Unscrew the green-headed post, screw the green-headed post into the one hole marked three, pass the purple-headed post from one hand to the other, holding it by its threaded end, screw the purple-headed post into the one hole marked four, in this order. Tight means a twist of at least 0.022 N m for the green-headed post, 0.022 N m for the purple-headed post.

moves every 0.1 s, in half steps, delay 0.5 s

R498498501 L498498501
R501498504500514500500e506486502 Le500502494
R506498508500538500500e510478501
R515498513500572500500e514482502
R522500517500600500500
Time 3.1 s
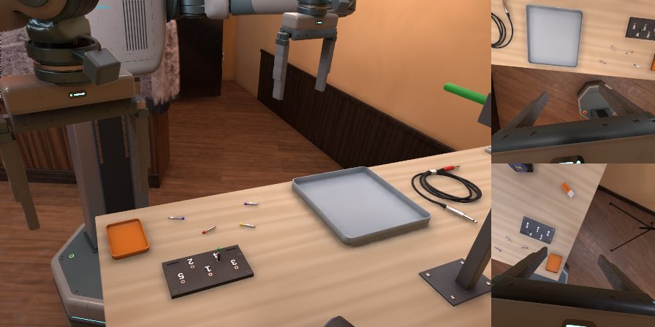C529 R453572348500600500420500440128e372523366 L537564455500600500420500440128e567515533

R526502518500618500500
R526504520500624500500
R526506520500626500500
R526506520498628499500
R526508520498628499500
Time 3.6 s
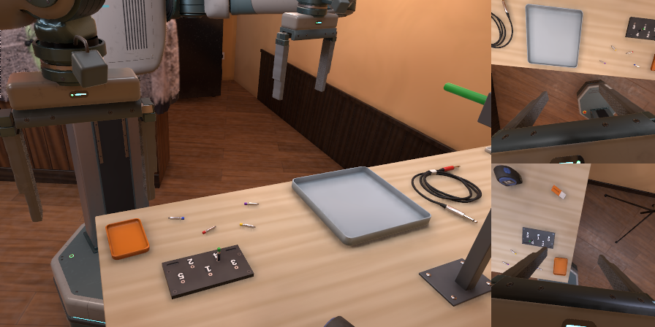C529 R457573350500600500401500483128e374520366 L536564455500600500420500440128e567515532

R526510520501628498500
R524512519501626498500
R524512519501626498500
R524512519500626500500e527504506 Le499502496
R524514517500628500500
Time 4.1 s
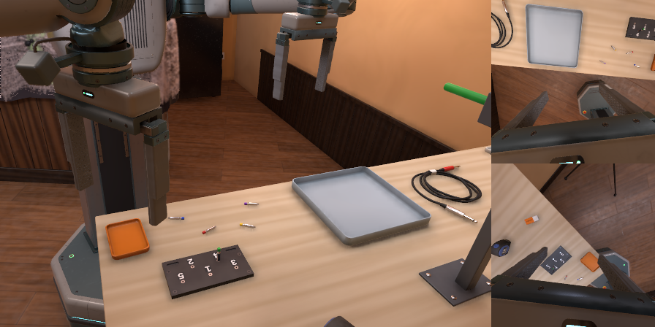C529 R462574354499600500425500566128e379521367 L536564455500600500420500440128e567515532

R524516517500628500500
R524516517500628500500
R520518516500626500500
R520518516500626500500
R520518516498626499500
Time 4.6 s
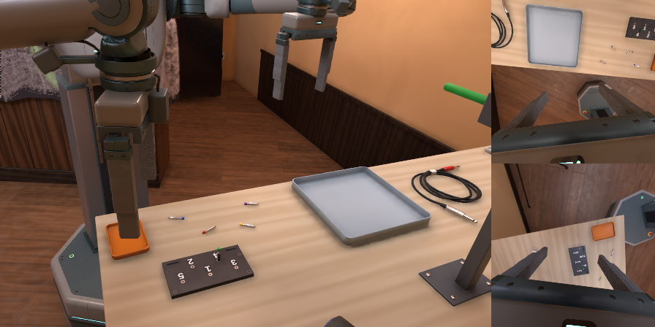C529 R468578357500600500514500599128e384522367 L537564455500600500420500440128e567515533

R520518516498628499500
R520520516500628500500
R520520516500628500500
R518522516500626500500
R518522516500626500500
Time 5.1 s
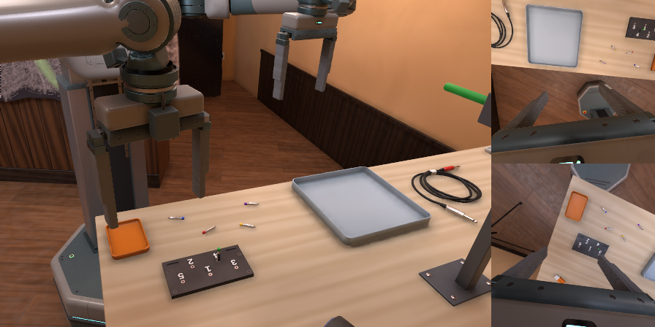C529 R473582361500600500590500543128e389525368 L537564455500600500420500440128e567515533

R517520513500614500500
R513516512500596500500
R506510508500564500500
R501504504500534500500
hold
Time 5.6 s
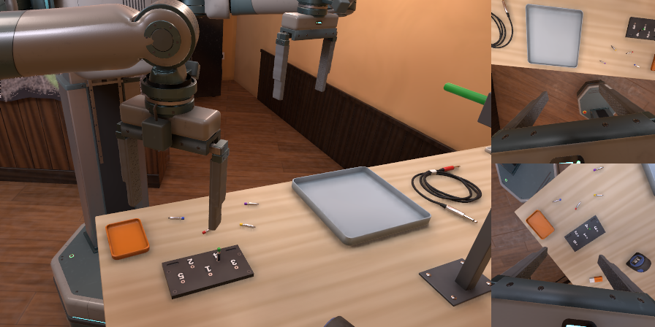C529 R478587364500600500585500448128e394529370 L537564455500600500420500440128e567515533

hold
hold
hold
hold
hold
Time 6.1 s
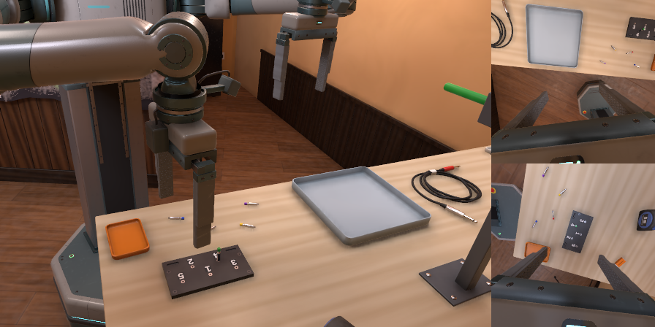C529 R481589366500600500552501415128e396531371 L537564455500600500420500440128e567515533

R495496503
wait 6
R514512510498500499460
R533528522498498499460
R554552536500498500460
R567568544500498500460
R561580542501496498460
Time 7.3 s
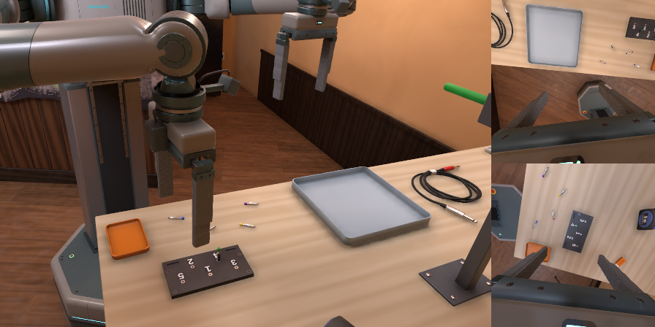C529 R480589366500600500553501415128e396531370 L537564455500600500420500440128e567515533

R547582532499496498476
R526564518
R510540509
R501516504
R498506501
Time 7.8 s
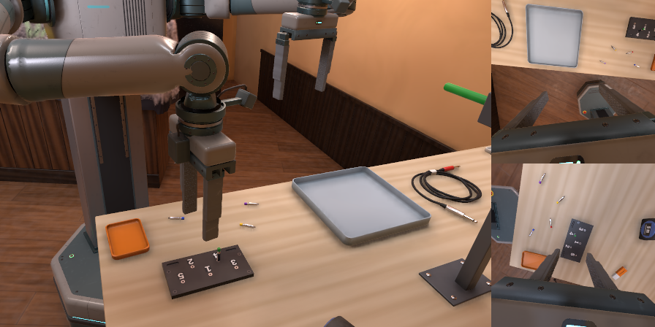C529 R490599372499600500553501416042e407537375 L537564455500600500420500440128e567515533

hold
hold
hold
hold
hold
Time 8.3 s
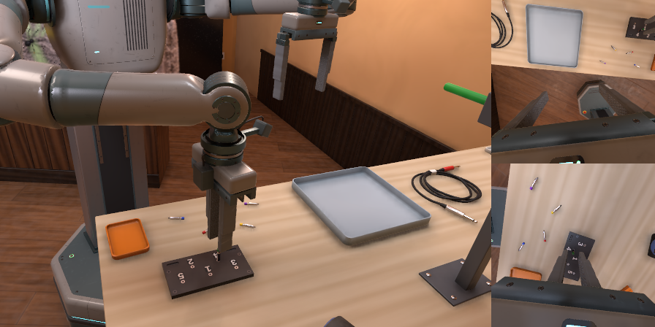C529 R495610375500600500555500416028e410542377 L537564455500600500420500440128e567515533

hold
R498504501
R498512501
R498522499
R496528499
R496526499
R496520501
R498512501
hold
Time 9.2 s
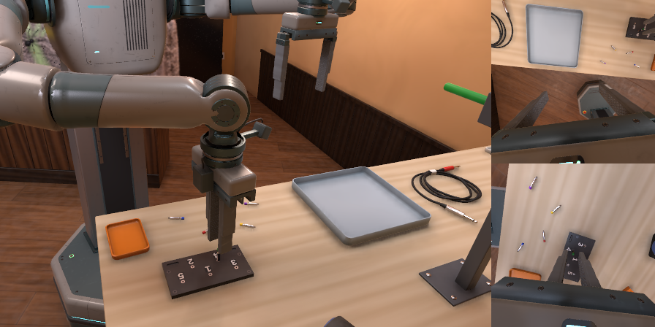C529 R495612375500600500555500416028e410543378 L537564455500600500420500440128e567515533

hold
hold
R498498499500500500472
hold
hold
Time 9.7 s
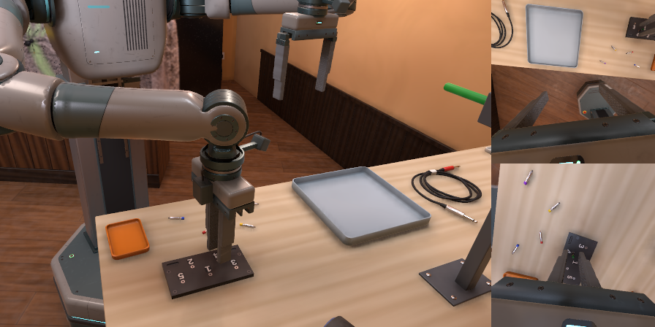C529 R495617375500600500555500416028e410546378 L537564455500600500420500440128e567515533

hold
hold
hold
hold
R498496501500454500500
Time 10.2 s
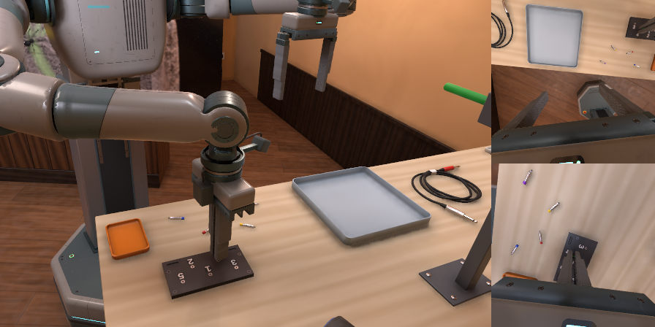C529 R495617375500600500555500416005e410546378 L537564455500600500420500440128e567515533

R498496501500406500500
R498496501500372500500
R498496501500364500500
R498496501500364500500
R498496501500364500500
R498496499500364500500
R498494499501364498500
R498494499501364498500
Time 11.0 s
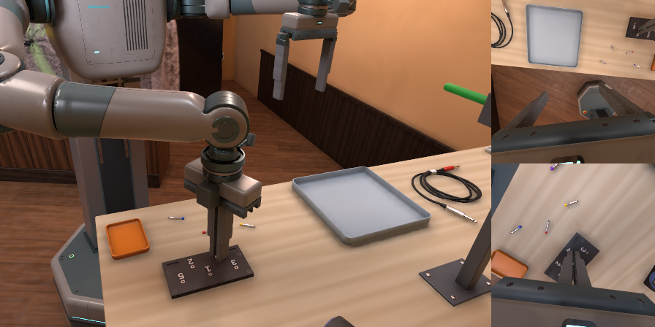C529 R495617375500600500591500458005e410544378 L537564455500600500420500440128e567515533

R498492499501364498500
R498492501500364500500
R498492501500364500500
R498492501500362500500
R498492501501362498500
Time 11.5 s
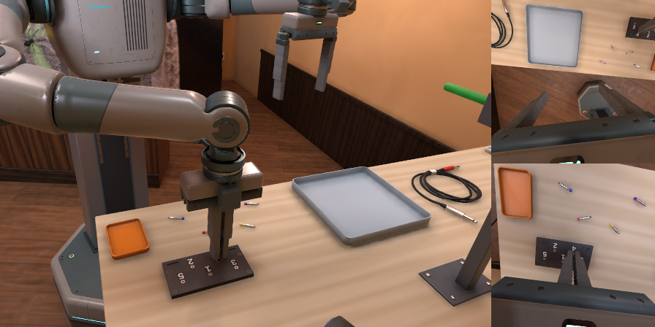C529 R495617375500600500581500558005e410541377 L537564455500600500420500440128e567515533

R498492501501364498500
R498492501500364500500
R498492501500364500500
R498492501500364500500
R498492501500364500500
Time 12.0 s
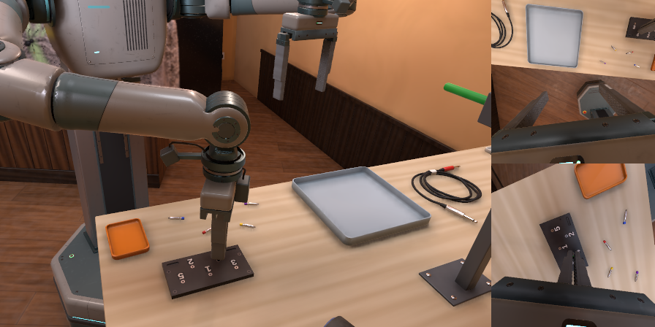C529 R495617375499600500489500599005e410539377 L537564455500600500420500440128e567515533

R498492501500364500500
R498492501500362500500
R498492501500362500500
R498492501500364500500
R498492501500364500500
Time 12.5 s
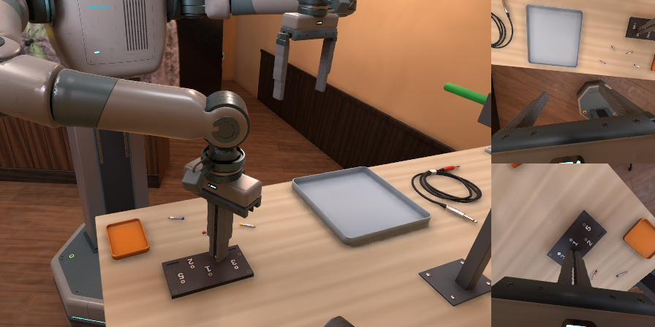C529 R495617375500600500408500539005e410538377 L537564455500600500420500440128e567515533

R498492501500366500500
R498492501500402500500
R498492501500448500500
R498492501500482500500
hold
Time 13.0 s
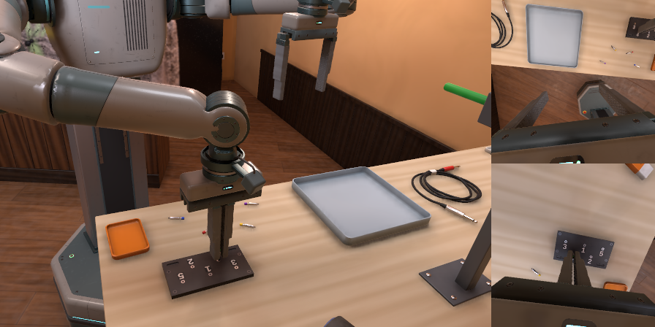C529 R495617375500600500421500439005e411537377 L537564455500600500420500440128e567515533

hold
R498498501
hold
hold
hold
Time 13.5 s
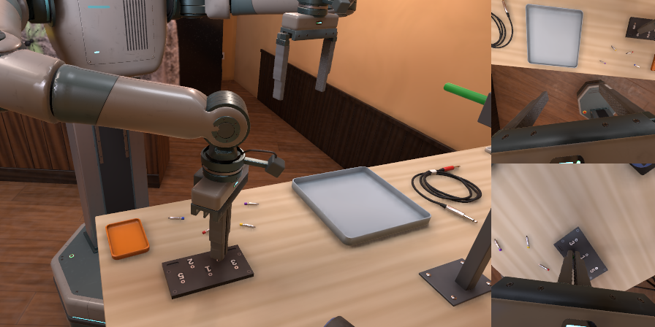C529 R495617375500600500465500406005e411536377 L537564455500600500420500440128e567515533

R498496501500508500510
R498496501500546500509
R496494501500588500500
R496496501500618500500
R496498501500630500500
R496500501500634500500
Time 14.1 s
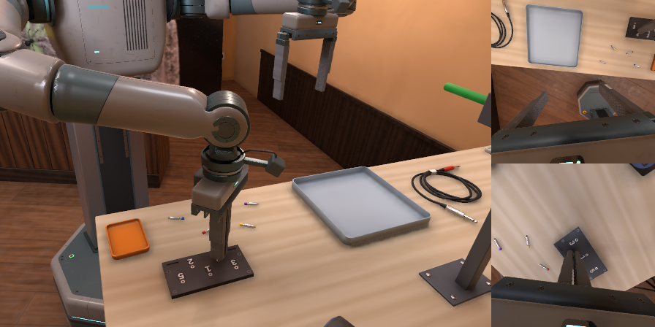C529 R495617375500600500464500407015e411536377 L537564455500600500420500440128e567515533

R498500501500636500500
R498500501500636500500
R498498501500636500500
R498498501498636499500
R498498499498636499500
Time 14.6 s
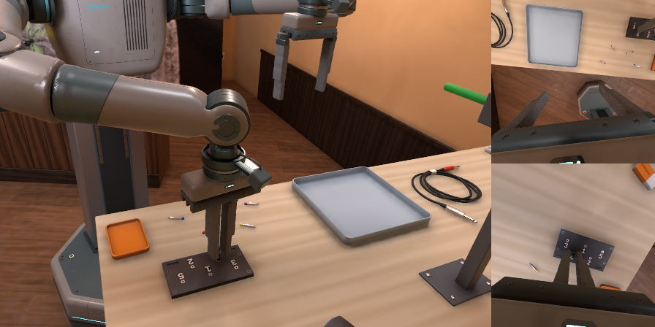C529 R495616375500600500406500465014e411537377 L537564455500600500420500440128e567515533

R498500501498636499500
R496500501501636498500
R498498501501636498500
R496498499501636498500
R498498499500636500500
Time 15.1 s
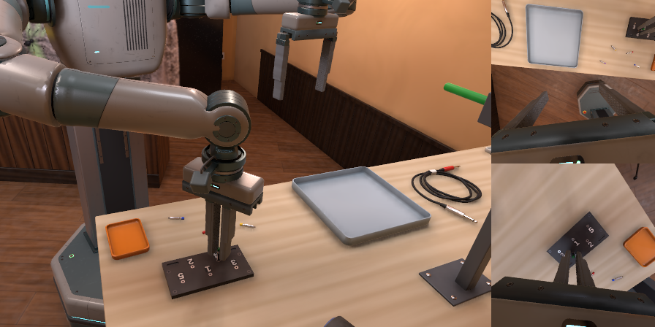C529 R495617375499600500431500572014e411539377 L537564455500600500420500440128e567515533

R498498501500636500500
R498498501500636500500
R498498501500636500500
R496498501500636500500
R498498501500636500500
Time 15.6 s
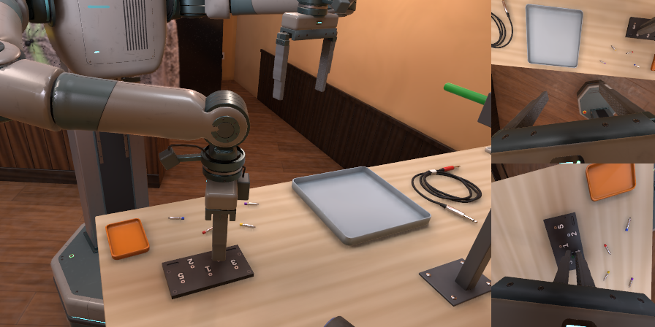C529 R495617375500600500518500598014e410541377 L537564455500600500420500440128e567515533

R498498499500634500500
R498498499500634500500
R498498501500636500500
R496498501499636502500
R496498501499634502500
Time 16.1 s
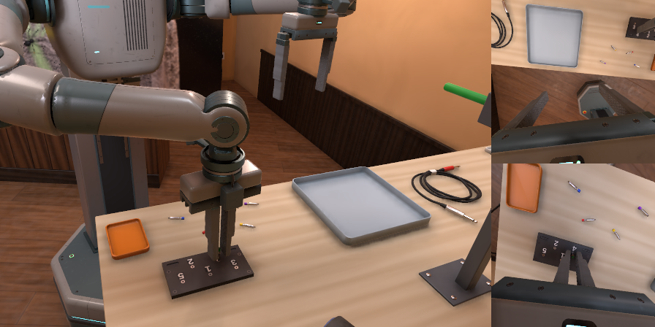C529 R495617375500600501595500533014e410543378 L537564455500600500420500440128e567515533

R498498501500568500500
R498498501500478500486
R498498499500404500500
R498496499500372500500
R498496499500364500500
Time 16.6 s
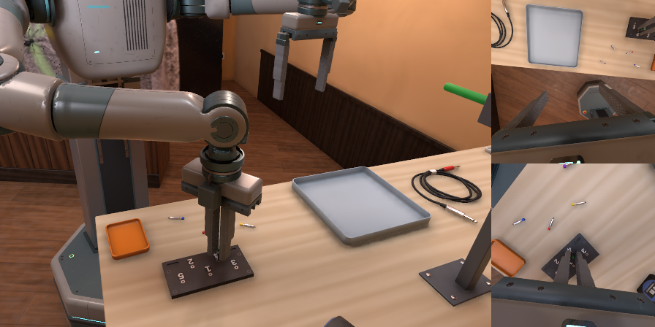C529 R495617375500600500576500434014e410546378 L537564455500600500420500440128e567515533

R498496499499364498500
R498496499499364498500
R498496499501364498500
R498494499500362500500
R498492499500362500500
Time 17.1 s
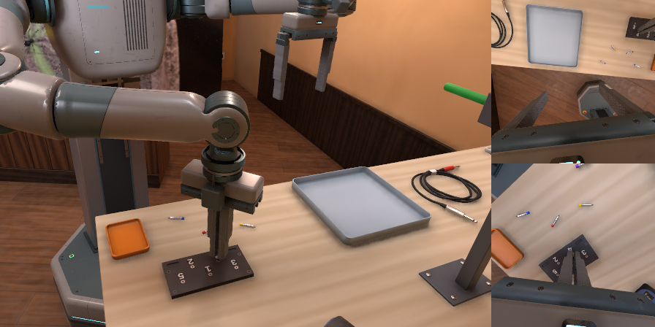C529 R495617375499600501599501484005e410544378 L537564455500600500420500440128e567515533

R498492499499364498500
R498492499501364498500
R498492501501364498500
R499492502500364500500
R499492502500364500500
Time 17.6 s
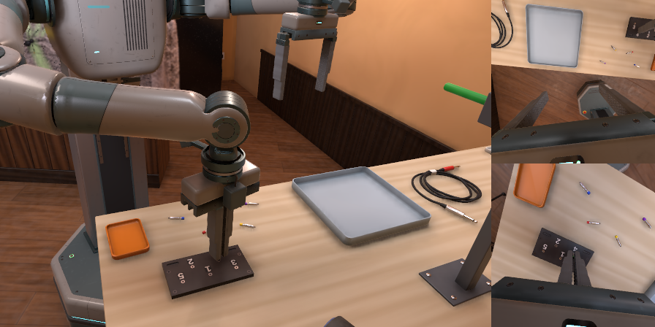C529 R495617375499600500562500579005e410542378 L537564455500600500420500440128e567515533

R499492502500364500500
R499492502501362498500
R498492501501362498500
R498492501500364500500
R498492501500364500500
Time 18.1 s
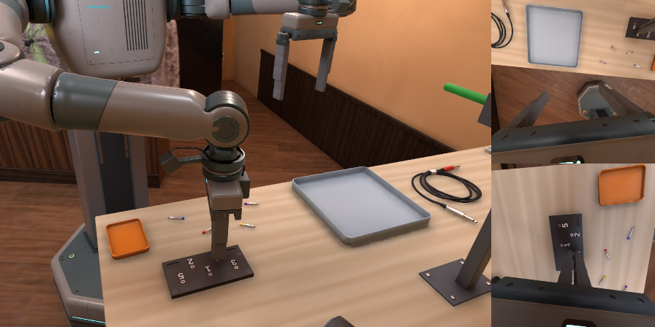C529 R495617375499600500462500593005e411540377 L537564455500600500420500440128e567515533

R498492501500364500500
R498492501500364500500
R498492501500364500500
R498492501500364500500
R498492501500362500500
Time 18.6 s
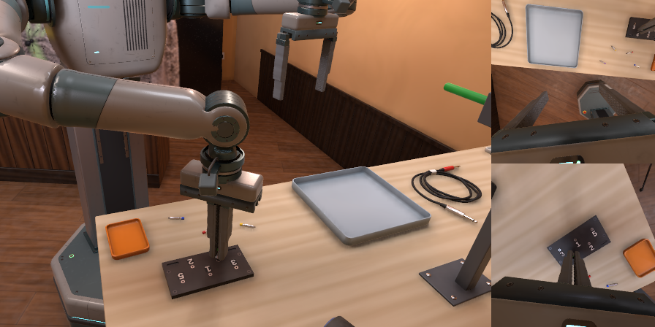C529 R495617375500600499401500512005e410538377 L537564455500600500420500440128e567515533

R498492501500388500500
R498492501500434500500
R498492501500474500500
hold
hold
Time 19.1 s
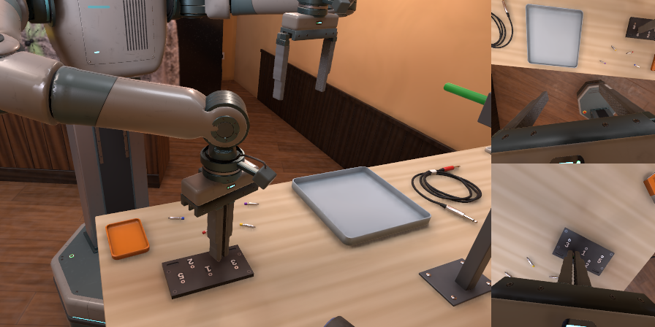C529 R495617375500600500441500419005e410537377 L537564455500600500420500440128e567515533

hold
R498498501
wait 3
R496496501500544500510
R496494501500590500509
R496494501500624500500
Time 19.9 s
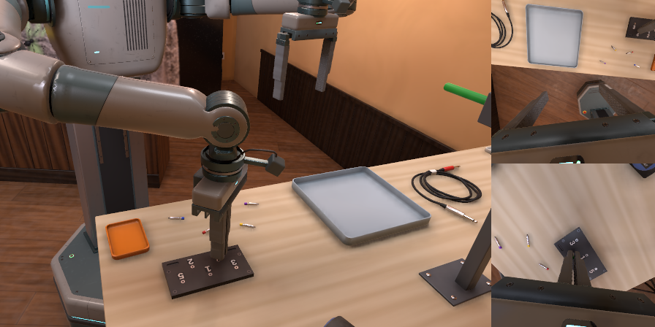C529 R495617375500600500467500406005e411536377 L537564455500600500420500440128e567515533

R496498501500632500500
R498500501500636500500
R498500501500636500500
R498498501500636500500
R498498501500636500500
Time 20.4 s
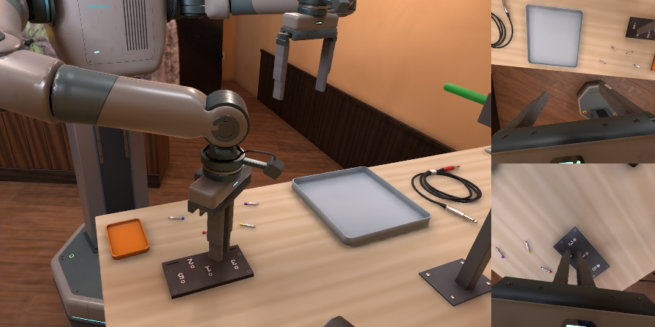C529 R495616375500600500438500422014e411537377 L537564455500600500420500440128e567515533

R498498501500636500500
R498500501500636500500
R498500499500636500500
R498498501498638499500
R498498501498638499500
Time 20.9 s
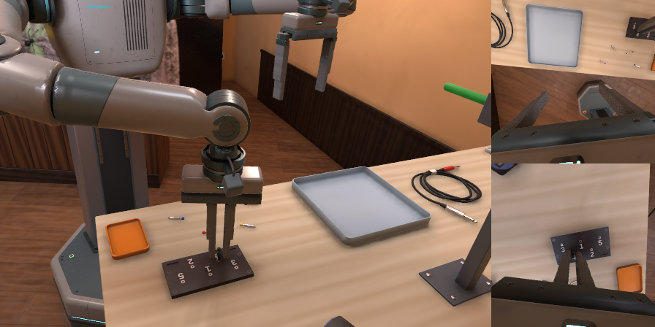C529 R495616375500600500401500515014e411538377 L537564455500600500420500440128e567515533

R496498501498636499500
R496498499501636498500
R498498499501636498500
R498498501500636500500
R498498501500636500500
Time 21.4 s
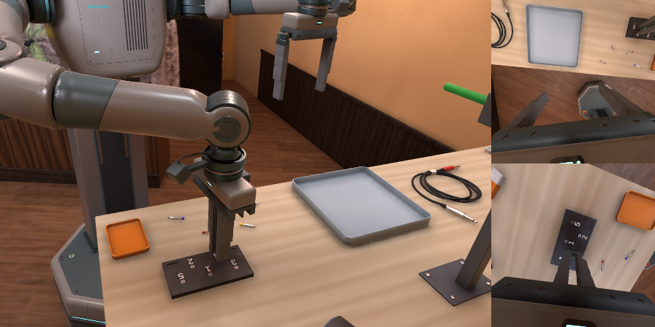C529 R495617375499600500465500594014e411540378 L537564455500600500420500440128e567515533

R498498501500636500500
R498498501500636500500
R496498501500638500500
R498498501500638500500
R496498499500636500500
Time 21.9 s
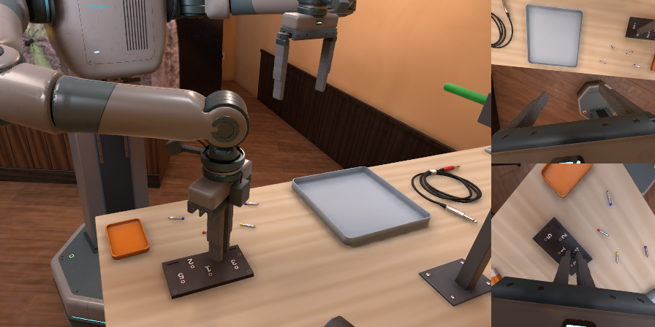C529 R495617375500600500564500577014e410543378 L537564455500600500420500440128e567515533

R498498499500636500500
R498498501500634500500
R498498501499570502500
R498498501499478502486
R498498501500404500500
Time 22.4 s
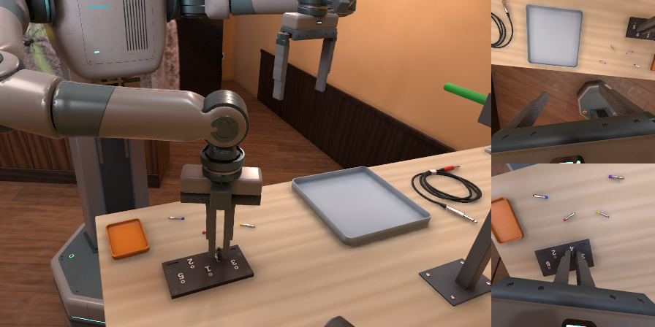C529 R495617375500600500598500481014e410545378 L537564455500600500420500440128e567515533

R498498501500372500500
R498498501501364498500
R498498501500362500500
R498496501501362498500
R498496501500364500500
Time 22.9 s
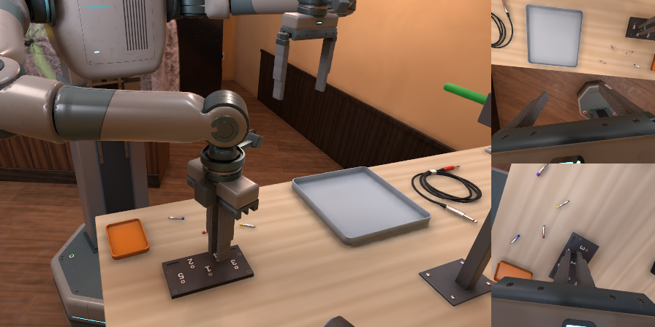C529 R495617375500600500578500438005e410546379 L537564455500600500420500440128e567515533

R498494501501364498500
R498494501500364500500
R498492501501364498500
R498492501500364500500
R498492501500364500500
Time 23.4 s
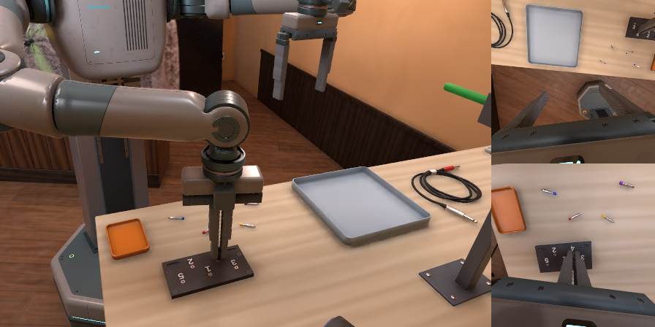C529 R495617375500600500593500537005e410543378 L537564455500600500420500440128e567515533

R498492501500364500500
R498492501502362501500
R498492501502362501500
R498492501500364500500
R498492501501364498500
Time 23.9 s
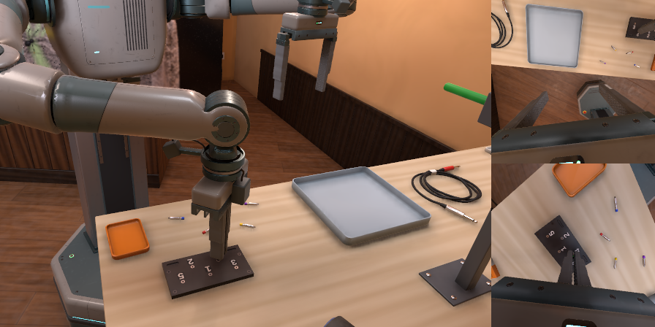C529 R495617375500600500514500599005e410541377 L537564455500600500420500440128e567515533

R498492501500364500500
R498492501502364501500
R498492501500364500500
R498492501500364500500
R498492501500362500500
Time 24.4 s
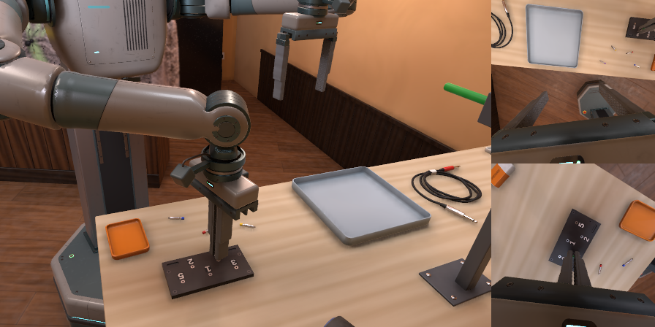C529 R495617375500600499414500552005e410539377 L537564455500600500420500440128e567515533

R498492501500364500500
R498492501500364500500
R498492501500388500500
R498492501500434500500
R498492501500474500500
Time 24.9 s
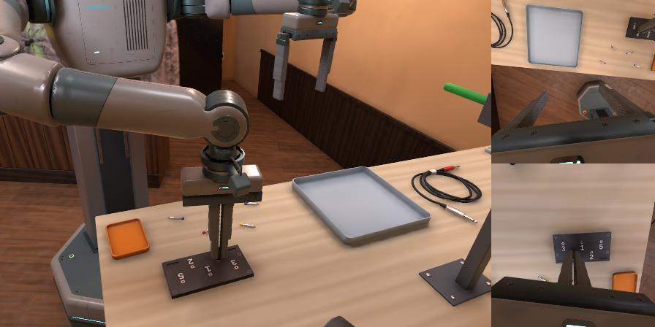C529 R495617375500600500413500451005e410537377 L537564455500600500420500440128e567515533

hold
hold
hold
R498498501
hold
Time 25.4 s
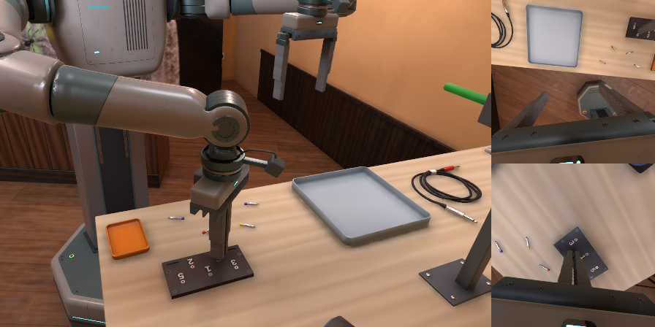C529 R495617375500600500466500406005e411536377 L537564455500600500420500440128e567515533

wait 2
R498496501500546500510
R498494501500594500509
R498494501500626500500
R496498501500634500500
R496500501500636500500
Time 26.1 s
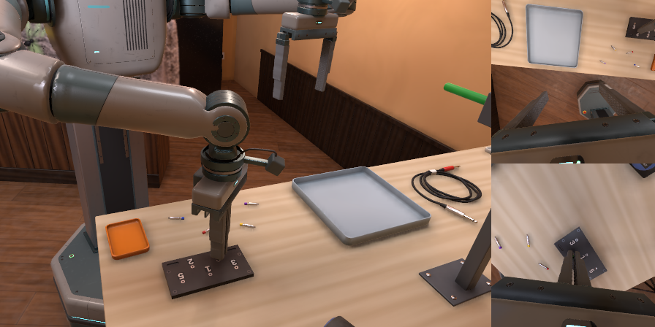C529 R495617375500600500467500406005e411537377 L537564455500600500420500440128e567515533

R496500501500636500500
R498500499500636500500
R498498499500636500500
R498498501498638499500
R498498501498638499500
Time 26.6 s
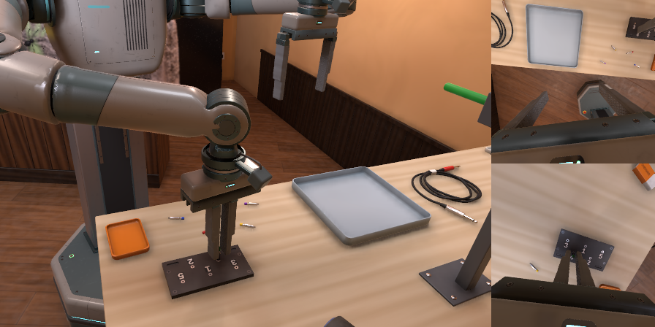C529 R495616375500600500406500465014e411537377 L537564455500600500420500440128e567515533

R498500501500636500500
R498500501501636498500
R498500501501636498500
R496498501498636499500
R496496499500636500500
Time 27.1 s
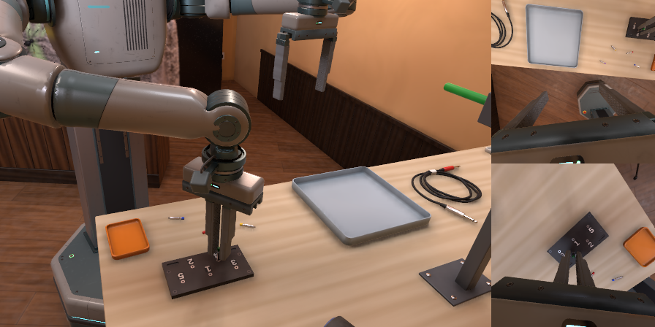C529 R495616375499600500431500572014e411539377 L537564455500600500420500440128e567515533

R498496501500636500500
R498498501500636500500
R498498501500636500500
R498498501500636500500
R498498499500638500500
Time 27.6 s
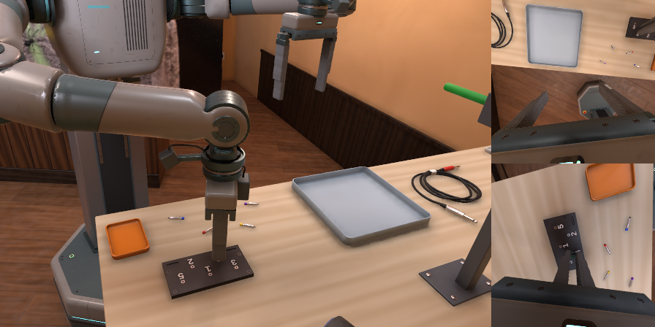C529 R495617375500600500518500598014e410541378 L537564455500600500420500440128e567515533

R498498499500638500500
R496498501500636500500
R496498501499636502500
R498498501499636502500
R498498501500630500500
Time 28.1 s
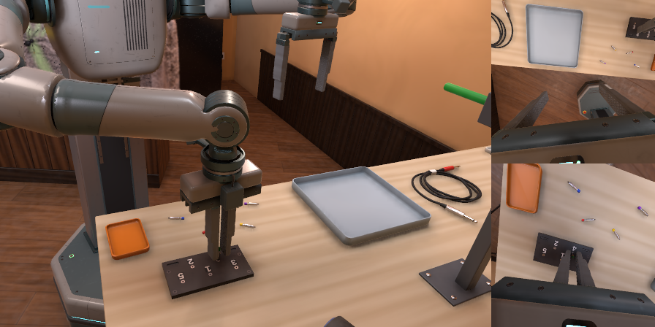C529 R495617375500600501595500532014e410544378 L537564455500600500420500440128e567515533

R498498501498560499500
R498498499498470499486
R498498501500400500500
R498498501500370500500
R498498501500364500500
